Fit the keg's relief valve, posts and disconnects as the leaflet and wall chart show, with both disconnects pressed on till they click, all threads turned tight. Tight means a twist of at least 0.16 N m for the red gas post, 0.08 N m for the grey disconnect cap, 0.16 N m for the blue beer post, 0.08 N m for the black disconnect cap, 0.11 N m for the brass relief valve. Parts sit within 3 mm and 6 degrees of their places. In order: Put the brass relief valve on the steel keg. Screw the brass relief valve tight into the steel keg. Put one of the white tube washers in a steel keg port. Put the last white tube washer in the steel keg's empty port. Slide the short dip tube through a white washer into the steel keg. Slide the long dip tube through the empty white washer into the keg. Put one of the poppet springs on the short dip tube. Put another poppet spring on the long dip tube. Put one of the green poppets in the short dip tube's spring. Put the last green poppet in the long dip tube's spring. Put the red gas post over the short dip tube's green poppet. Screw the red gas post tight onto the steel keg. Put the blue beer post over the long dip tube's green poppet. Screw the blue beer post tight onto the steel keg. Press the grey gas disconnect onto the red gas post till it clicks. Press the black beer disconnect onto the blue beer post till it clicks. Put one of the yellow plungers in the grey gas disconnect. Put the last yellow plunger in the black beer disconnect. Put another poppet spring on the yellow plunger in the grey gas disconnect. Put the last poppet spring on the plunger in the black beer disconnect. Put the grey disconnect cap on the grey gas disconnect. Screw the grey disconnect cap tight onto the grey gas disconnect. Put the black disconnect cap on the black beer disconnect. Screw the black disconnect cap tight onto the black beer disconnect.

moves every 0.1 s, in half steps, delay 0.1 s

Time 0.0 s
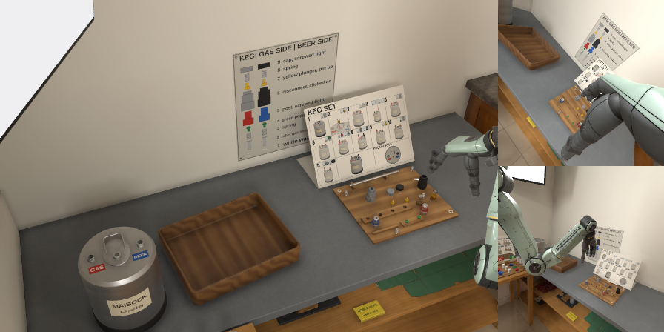C540 R636753532500600500435500576115t519487648i527625649m505626650r484626645e638754453

hold
B500500505
B500500518
B500500532
R496500499 B500500541
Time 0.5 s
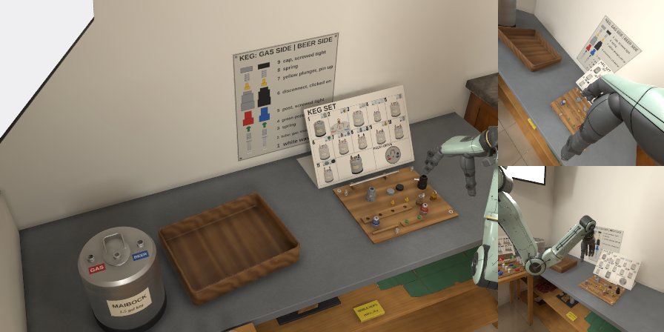C540 R631753532500600500433500574115t519487648i527625649m505626650r484626645e637754453

B500500543
B500500536
B500500521
B502500507
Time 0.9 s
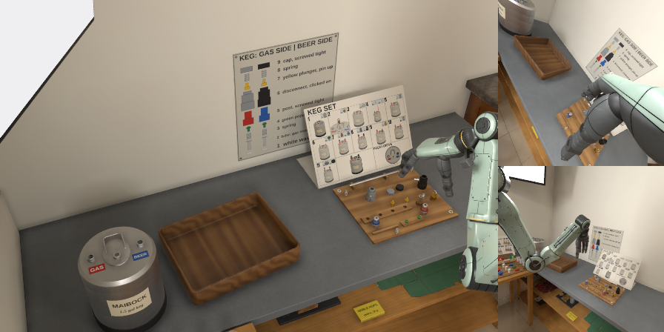C540 R615753530500600500425500566115t519487648i527625649m505626650r484626645e630754452

R504500501 B509500500
B519500499
B529500499
B537500499
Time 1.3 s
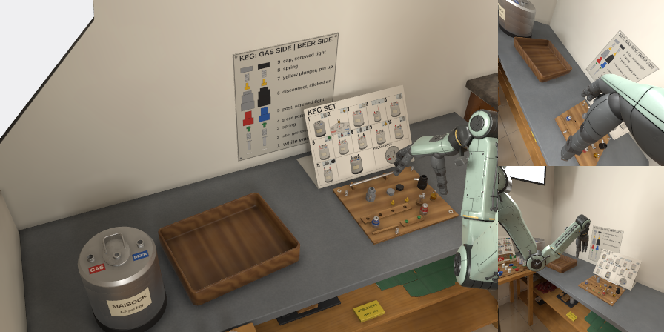C540 R609753535500600500424500565115t519487648i527625649m505626650r484626645e624754457

B545500500
B551500500
B555500500
B557500500
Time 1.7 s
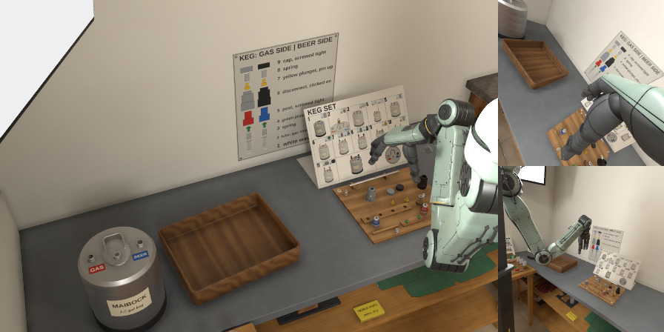C540 R595753547500600500424500565115t519487648i527625649m505626650r484626645e612754467

B557500500
B555500500
B552500500
B545500500
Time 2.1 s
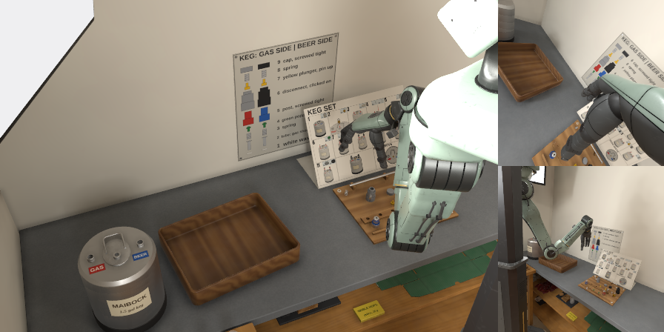C540 R575753564500600500424500565115t519487648i527625649m505626650r484626645e593754484

B538500500
B529500500
B520500500
B510500500
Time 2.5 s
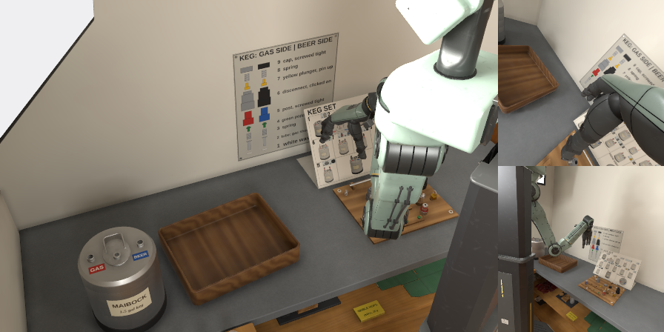C540 R563753575500600500424500565115t519487648i527625649m505626650r484626645e578754497

hold
hold
hold
hold
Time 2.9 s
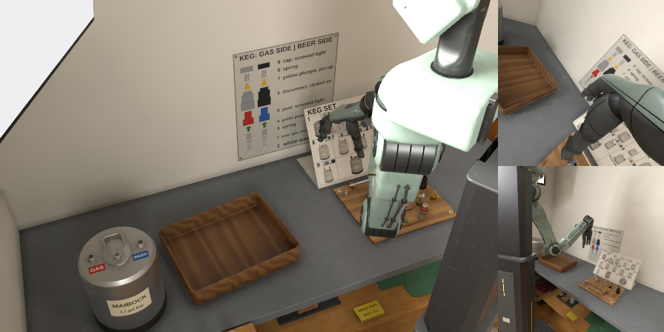C540 R563753575500600500424500565115t519487648i527625649m505626650r484626645e578754497

hold
hold
Ri501500500r500496501
Ri502500500m501500500r499473498
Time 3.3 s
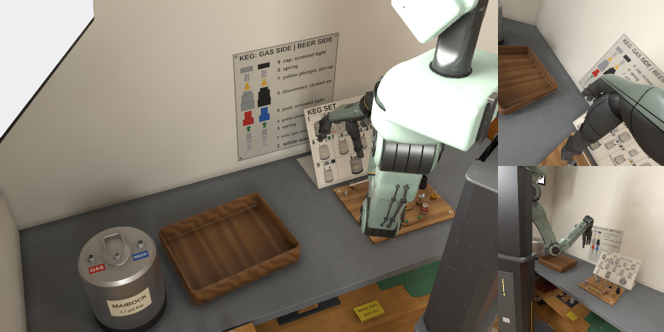C540 R563753575500600500424500565115t519487648i528625649m505626650r484625646e578754497

Ri503500500m502500500r501433476
Rm503500500r503431446
Rr503458441
Rr502489461
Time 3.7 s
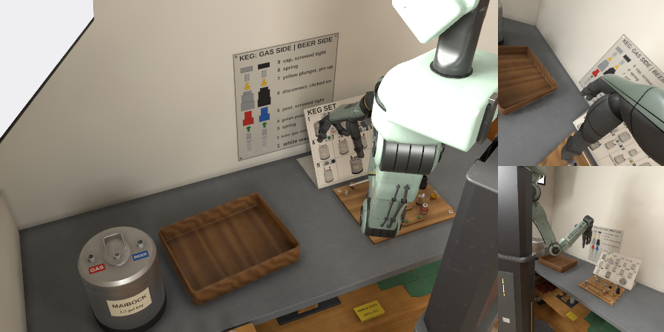C540 R563753575500600500424500565115t519487647i530625649m508626650r486551606e578754497

Rr500501487
Rr500501495
R507502501500502500500t500502501i500495501m500498500r500500498
R528510501500506500500t500506501i500492501m500494500
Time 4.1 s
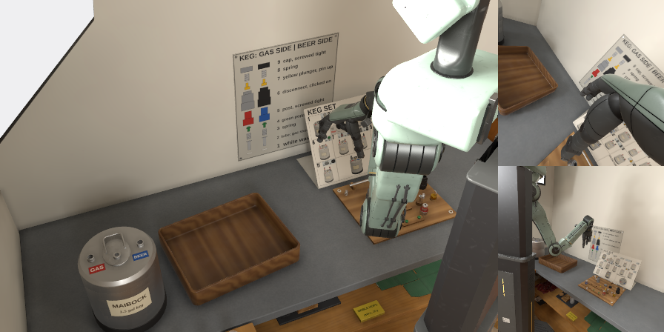C540 R563753575500600500424500565115t519487647i530625649m508626650r486549581e578754497

R553518504500512500500t500509501i500490500m500491500
R577526507500518500500t500511501i500490500m500490500
R592532508500520500500t500509501i500490500m500490500
R595532508500520500500t500506500i500490500m500489500
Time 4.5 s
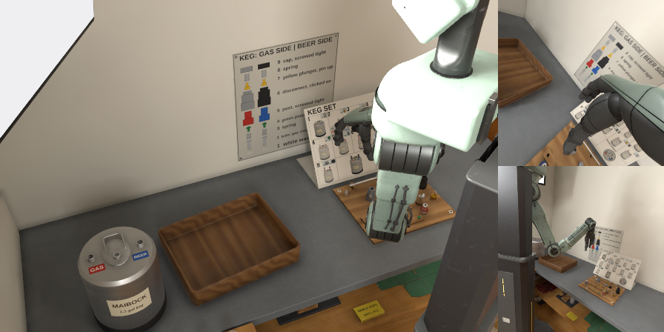C540 R576758576500600500432500573097t520497649i530611650m508615650r486548580e581755495

R595532508501522499500t500503498i500490500m500489500
R595532508500522497500t500502498i500490500m500489500
R594532506500522497500t500506500i500489500m500489500
R595532508501522499500t500509500i500489500m500489500
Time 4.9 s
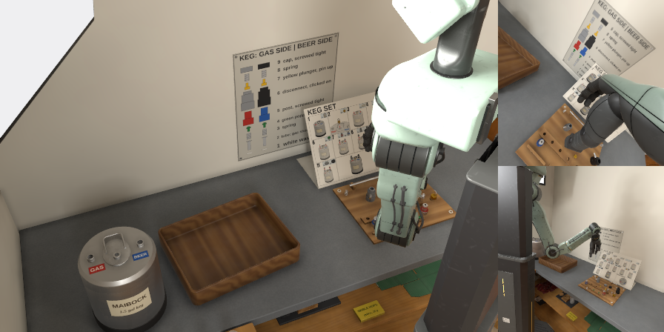C540 R598765578499600500445500583077t520503649i530598650m508601650r486548580e587755491

R595532508501522499500t500510500i500489500m500489500
R595532508500522497500t500511500i500489500m500490500
R594534509500522497500t500511500i500495500m500490500
R594534509501522499500t500511500i500495500m500495500
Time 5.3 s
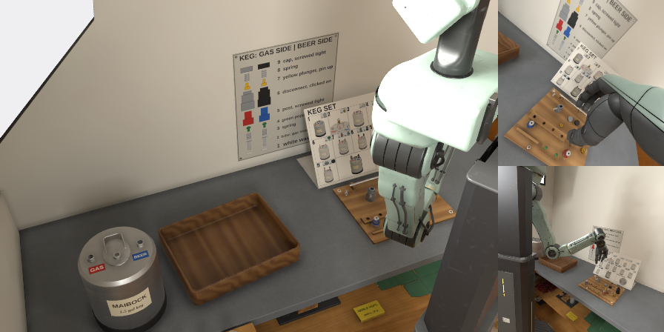C540 R619773579499600499460500591050t520516649i530584650m508587650r486548580e593754490

R594536512501524499500t500511500m500495500
R589542515500526497500t500511500
R583548521500526497500t500505499i500496499m500496499r500500499
R575558527503524497500t499500500i501500500m500499500r501500500
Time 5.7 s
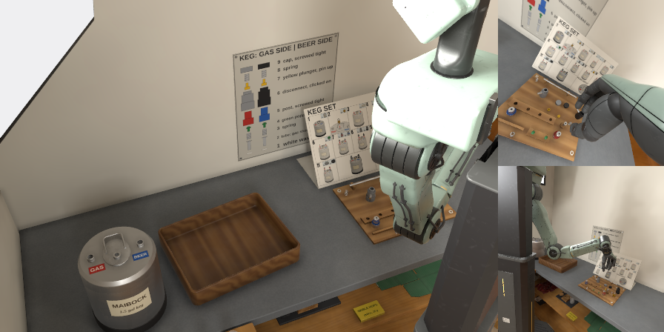C540 R642783583499600499480501598031t520530649i530580650m508580650r486548580e601751492

R566566535503522497500t500501500r500500501
R549574541500522497500t500508498i500497499m500497499r500500499
R536580546500522497500t500501500i500501500m500501500r499500500
R525584550503522497500t500500501i500501500m500501500
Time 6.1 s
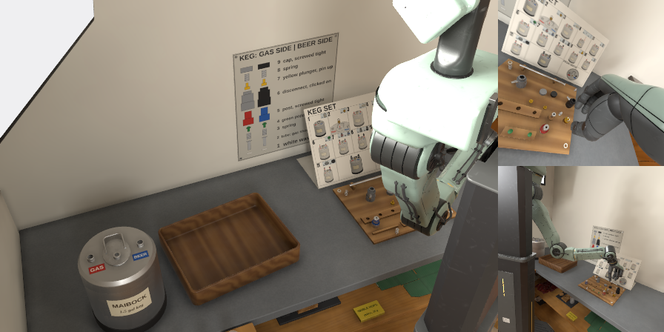C540 R653797590499600498494501600025t520534648i531578649m508578649r487548579e604749495

R517580547503522497500t500498501r500500501
R510576533503516497500
R505564521503508497500
R502546510
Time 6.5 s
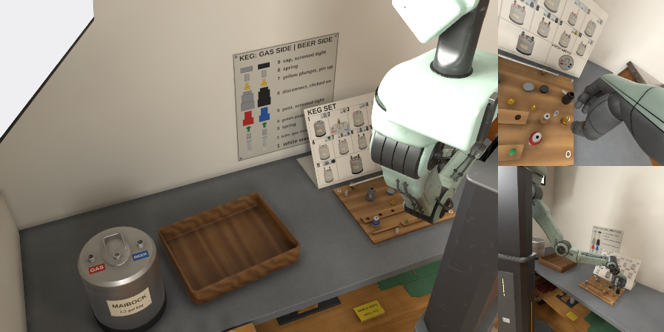C540 R657815598499600499508501600029t520532649i531580650m508580650r486548580e607744502

R499528504
hold
hold
R499500499501500499500
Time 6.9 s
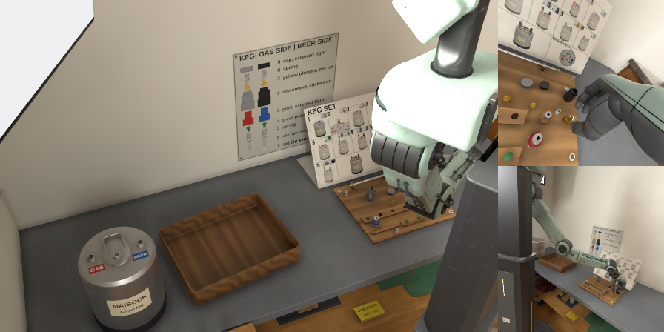C540 R657820599500600499509501600029t520532649i531580650m508580650r486548580e608743504

hold
R500500500
hold
hold
R496518502
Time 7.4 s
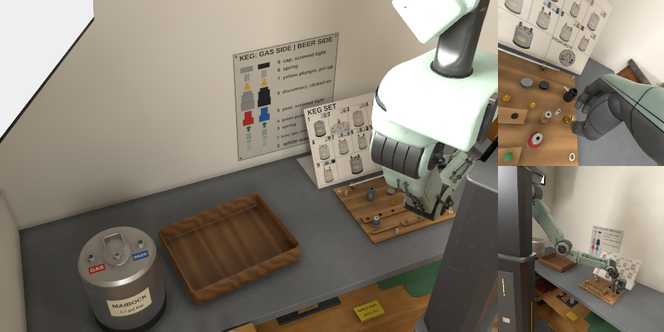C540 R657821599500600500509500600029t520532649i531580650m508580650r486548580e608743503

R492538503
R493542502
R499538501
R500530500
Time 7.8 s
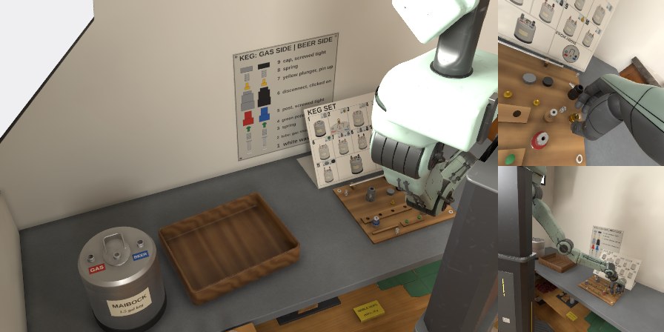C540 R656828600500600500509500600029t520532649i531580650m508580650r486548580e609742505

R500518500
R499508499
hold
hold
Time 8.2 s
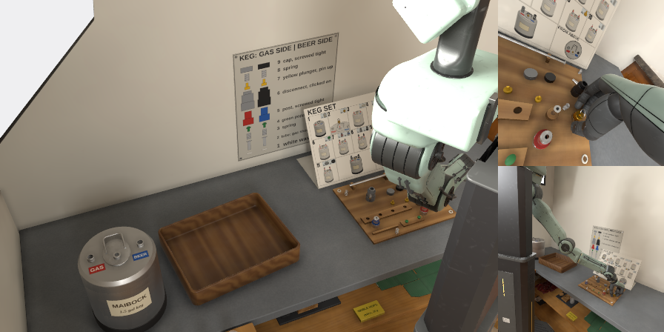C540 R656832600500600500509500600029t520532649i531580650m508580650r486548580e610739507

Rt500502500i500499500m500499500
Rt500505500i500496500m500496500
Rt500505500i500496500
Rt500505500i500495500m500496500
Rt500504500i500495500m500496500
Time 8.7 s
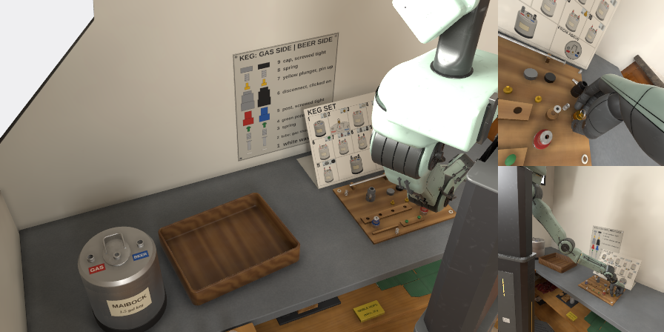C540 R656832600500600500509500600022t520536649i531577650m508577650r486548580e610740507

Rt500504500i500495500m500496500
Rt500501500i500495500m500495500
Ri500499500m500500501
Rt500507498i499498499m500499499r500500499
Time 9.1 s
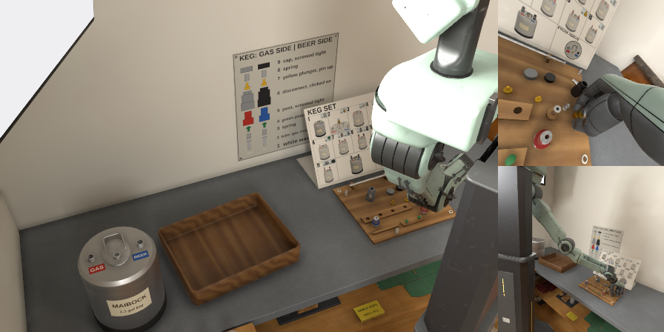C540 R656832600500600500509500600015t520538649i531572650m508572650r486548580e610740507

Rt501513496i499496498m500497498r500500496
Rt501515496i498494498m500494497
Ri499493498r500500496
Rr500500497
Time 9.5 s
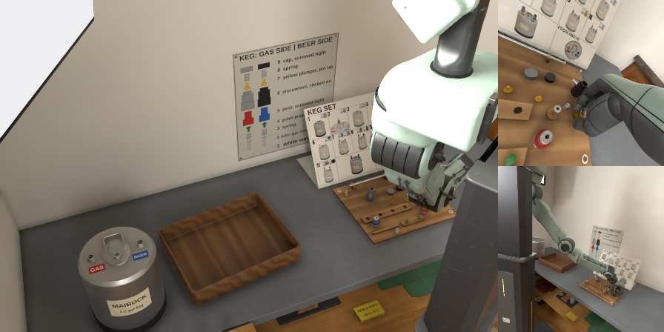C540 R656832600500600500509500600013t519541648i531572650m508573650r486548576e610740507

Rr500500497
Rt502513496m499493497r500501497
hold
R500496500r500501497
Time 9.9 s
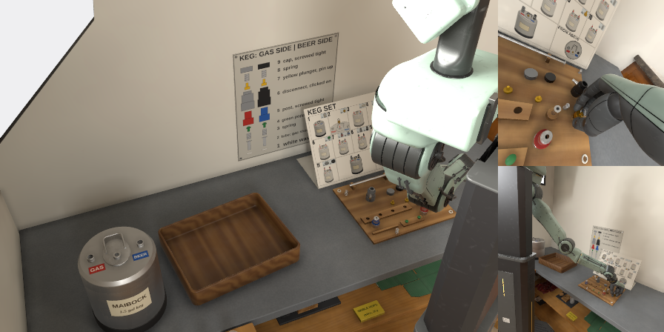C540 R656832600500600500509500600013t519541648i531572650m508573649r486549572e610740507

R499488501
R497470500m500494498r500501497
R491454498
R471454487500494500500
